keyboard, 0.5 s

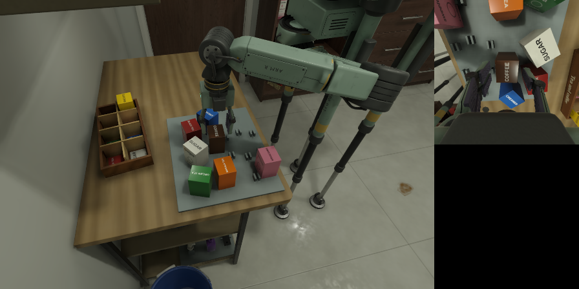R 1 498 507, 0 100 0, -99 0 -16, 63. Base. Camera 1410, 0 75 66, 100 -1 0

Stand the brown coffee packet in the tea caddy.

> a1 f17 w1
